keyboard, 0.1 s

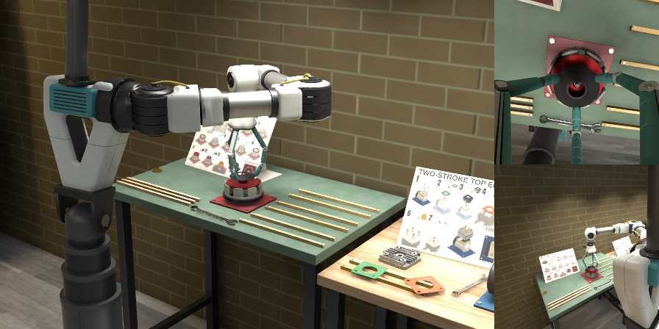R -18 734 2065, 0 100 0, 51 0 -86, 64, tips 0 -38 199, 34 20 199, -33 19 200. Camera 827, 0 32 95, 100 1 0

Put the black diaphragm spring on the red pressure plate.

> d1 f2 x15
